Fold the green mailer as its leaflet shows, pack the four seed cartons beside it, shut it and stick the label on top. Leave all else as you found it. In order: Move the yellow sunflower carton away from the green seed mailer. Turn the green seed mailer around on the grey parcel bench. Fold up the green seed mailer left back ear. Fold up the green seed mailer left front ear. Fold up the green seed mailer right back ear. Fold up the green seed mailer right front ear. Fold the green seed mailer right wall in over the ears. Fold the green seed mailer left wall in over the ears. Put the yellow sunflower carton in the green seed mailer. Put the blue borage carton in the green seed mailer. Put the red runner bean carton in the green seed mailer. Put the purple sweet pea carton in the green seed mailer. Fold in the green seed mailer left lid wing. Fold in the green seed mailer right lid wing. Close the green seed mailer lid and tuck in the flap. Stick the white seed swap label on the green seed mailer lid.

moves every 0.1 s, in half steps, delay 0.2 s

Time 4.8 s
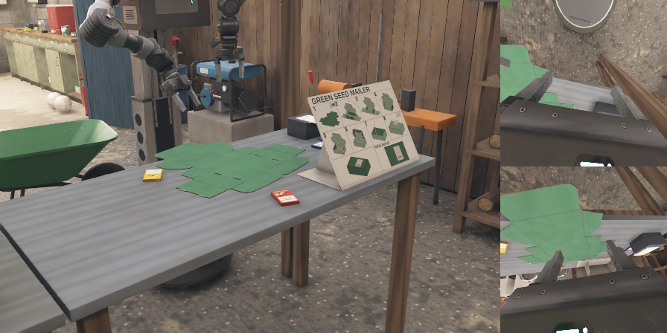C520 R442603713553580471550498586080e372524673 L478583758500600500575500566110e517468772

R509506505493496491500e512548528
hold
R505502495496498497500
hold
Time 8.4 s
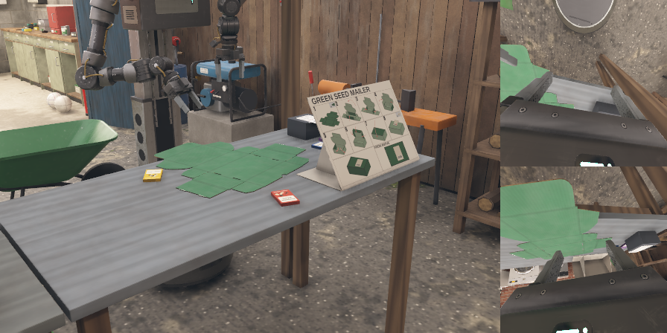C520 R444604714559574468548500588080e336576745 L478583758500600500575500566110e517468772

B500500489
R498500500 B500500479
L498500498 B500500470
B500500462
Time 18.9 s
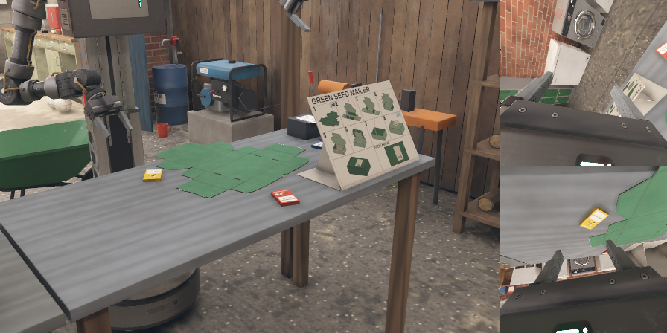C520 R391604631554574460560500580080e289576678 L553510612555552435452584525110e514481720

L614516561483438520500e482544469
L597548573490440525500e486542470
L574574577496444528500e483540475
L548592576502450531500e485536478
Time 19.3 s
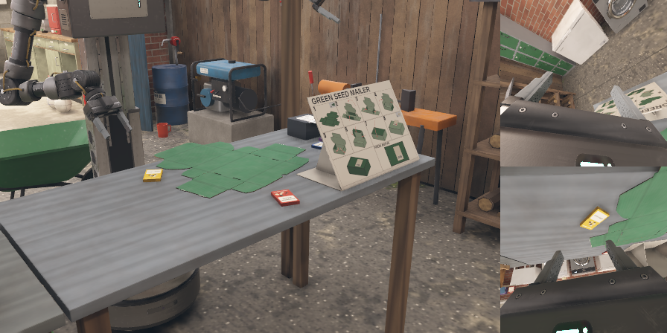C520 R391604631554574460560500580080e289576678 L577508621573551455438578488110e512489714

L528600573506456531500e483532479
L513602567508462529500e486528482
L500594559510470528500e490526486
L493578547509476524500e492518489
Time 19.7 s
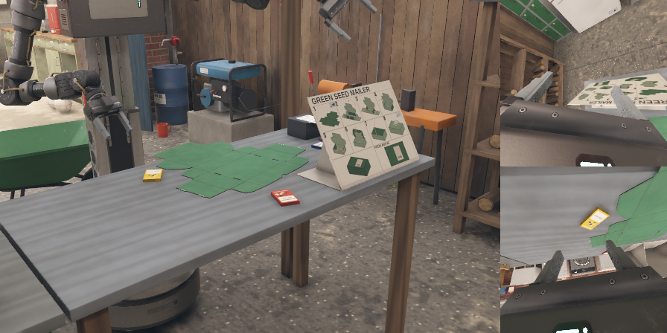C520 R391604631554574460560500580080e289576678 L587526636571567480431564467110e509496710

L491562535507482519500e493516491
L491538521504490511500
L492520511503494507500
hold
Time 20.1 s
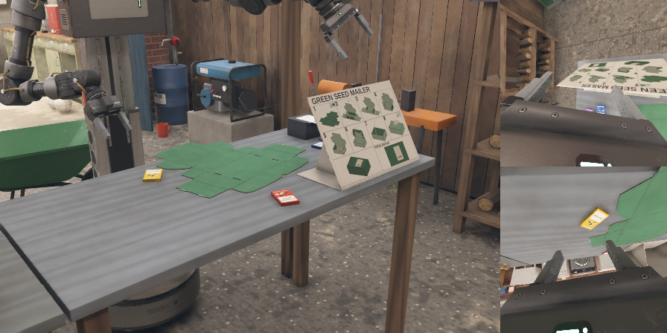C520 R391604631554574460560500580080e289576678 L586541645562578494427555459110e507500708

hold
hold
hold
L476510500483484504460
L449522503464466509460
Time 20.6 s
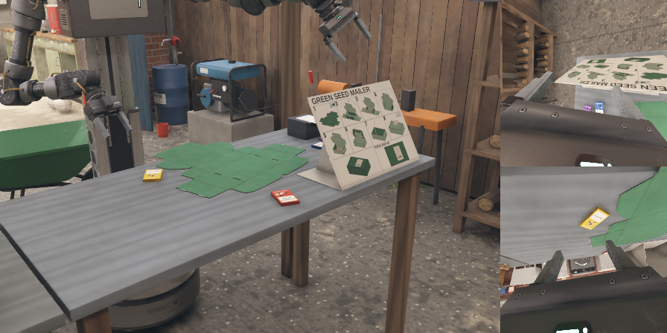C520 R391604631554574460560500580080e289576678 L585542645561579496427554459110e506501707

L428536506448448513460
L418540508439438513460
L414546508437434515460
L416552506437432519460
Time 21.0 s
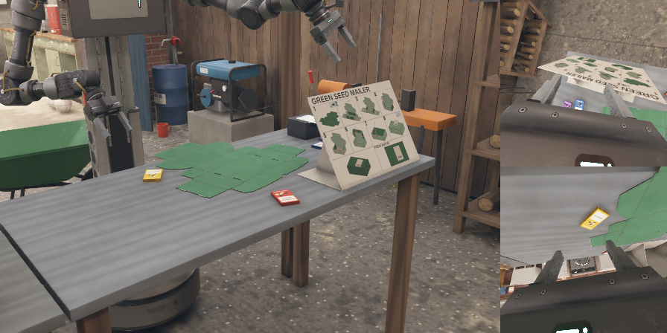C520 R391604631554574460560500580080e289576678 L575547646558581490438535430073e506514712

L419560498438432521460
L426562495444434524460
L452544495463456517500
Le493510503
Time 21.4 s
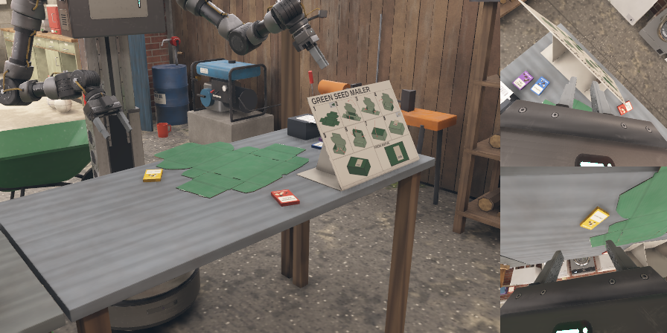C520 R391604631554574460560500580080e289576678 L559557646554582481476493403020e495538717

L498504500e512484500
L500500500500500500500e517478496
R500500500500500500530 Le515480496
R506502499500496500500 L482516497485484508500
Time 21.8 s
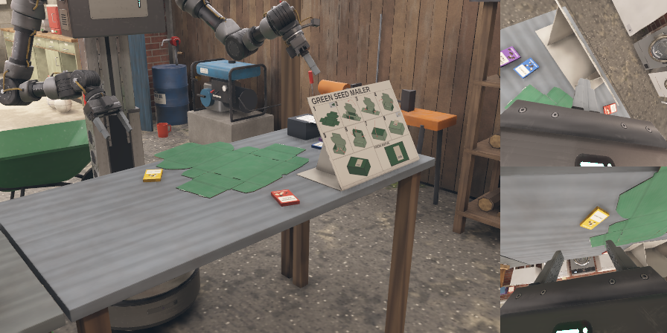C520 R391604631554574460560500580080e289576678 L554561646553582479490481402000e492543718

R515508496500490500500 L456544494463458517500
R525516494500482502500 L437572489450440525500
R532522490501474504500 L431580488447432531500
R540528490501468504500 L431586488447428533500
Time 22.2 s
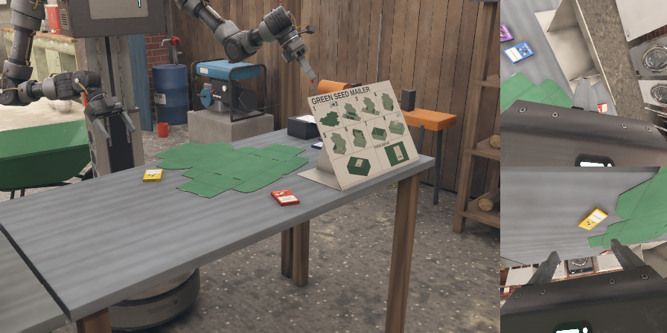C520 R394606630556574463555500583110e290576673 L547569645550582474515462409000e488549720

R546534489503464505500 L433588486448428535500
R552536489503460505500 L435592487450430535500
R554536490503456507500 L436592485450432539500
R554536490503456507500 L436594485453436546500
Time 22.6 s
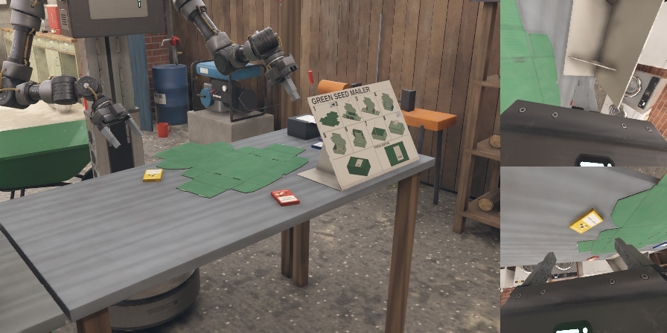C520 R403612628561576477534501594110e297574659 L534586642545584468564445447000e477561726

R554534488503458505500 L432600482453442556500
R548532487501462504500 L432602482455448562500
R542526490501468504500 L434600482457452562500
R535520493501474504500 L441586485462458555500
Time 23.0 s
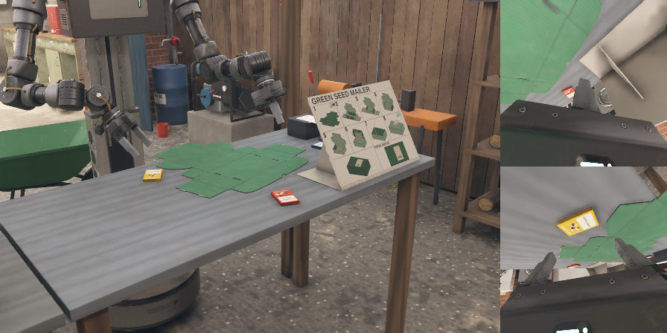C520 R412618626562578494510501600110e306572649 L523603639532585458592461490000e465568726

R527516494502480502500 L449572489469466544500
R519512497500486502500 L469544493482478528500
L486520496492490513500
hold
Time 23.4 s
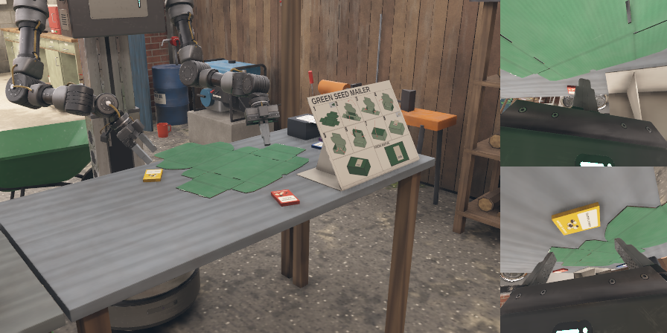C520 R419622624560580505493500600110e317569642 L512619637515582444598497521000e447570718

hold
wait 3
L502500502
hold
hold
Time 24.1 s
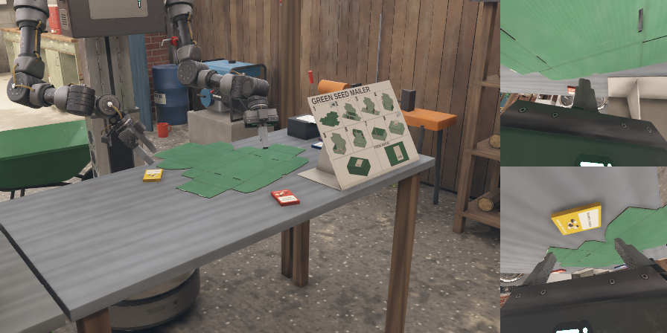C520 R419623624560580505491500600110e318569641 L511621636514581443597500523000e445570717

hold
R498518500499502506500
R498540500501502510500
R500558500500502514500
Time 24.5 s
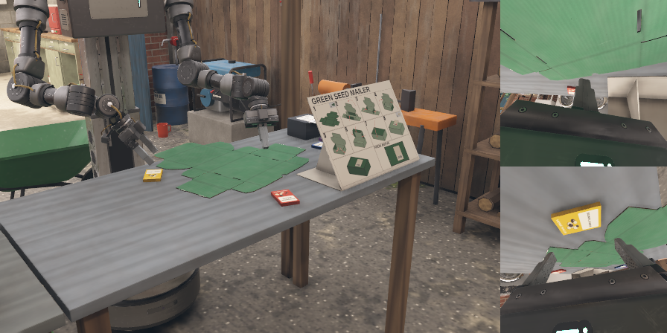C520 R419623624560580505491500600110e318569641 L511621636514581443597500523000e445570717

R500562500500502512500
R500552500499502510500
R500536500
R500518500
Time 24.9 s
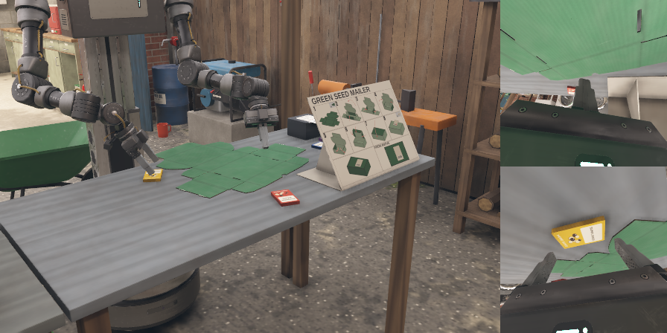C520 R419634624553585505492499600110e323569642 L511621636514581443597500523000e445570717

R498508500
hold
R500500500500500500473
hold
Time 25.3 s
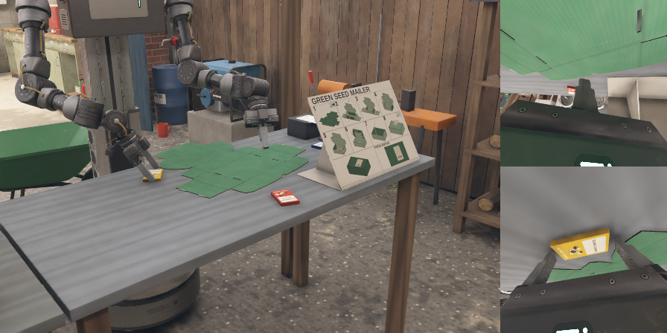C520 R419638624552586504493500600110e324570642 L511621636514581443597500523000e445570717

hold
R500500500
hold
hold
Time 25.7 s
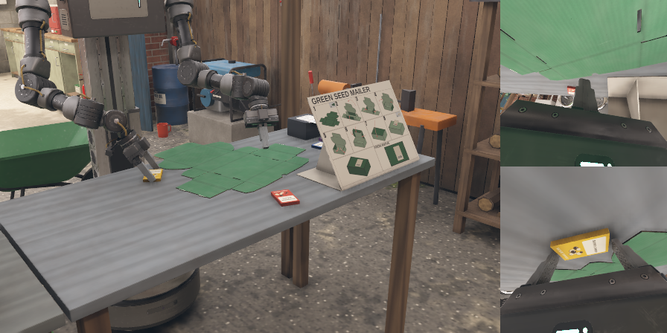C520 R419638624552586504493500600090e324570642 L511621636514581443597500523000e445570717

hold
R500500500500500500495
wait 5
R496472497501500496500
R487446490501504490500
R458440468499518490500
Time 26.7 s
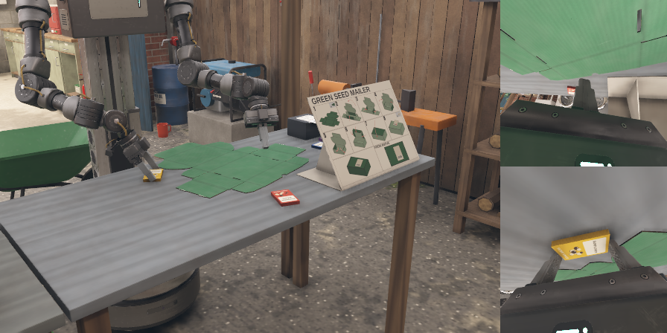C520 R419638624552586504493500600088e324570642 L511621636514581443597500523000e445570717

R427452445501532492500
R406474426501542496500
R397490416500546498500
R393500414500548500500
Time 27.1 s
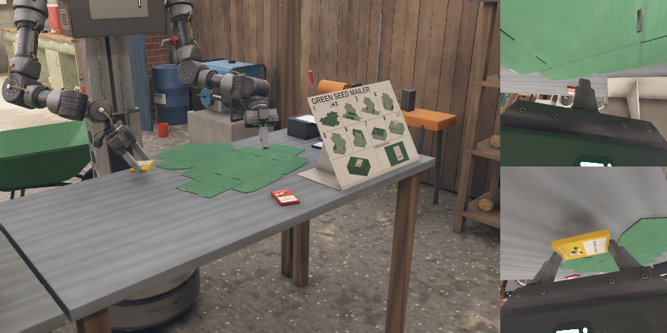C520 R407627614556582494511500599088e309569642 L511621636513581443597500523000e445570717

R393502416500548500500
R393502416500550500500
R393500416498548500500
R393500414498548500500
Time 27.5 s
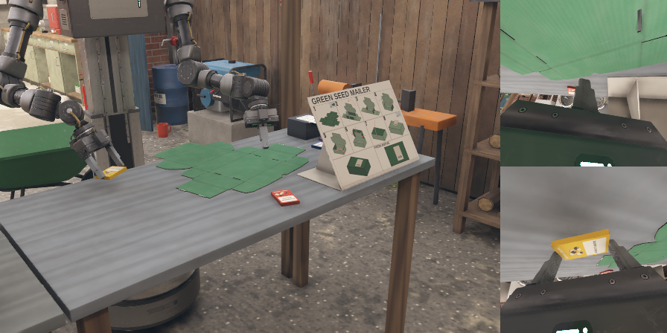C520 R388627599553582479539499592088e297568645 L511621636513581443597500523000e445570717

R393500414500548500500
R395500414500548502500
R397504416500548502500 L500500500
R408526426501542504500
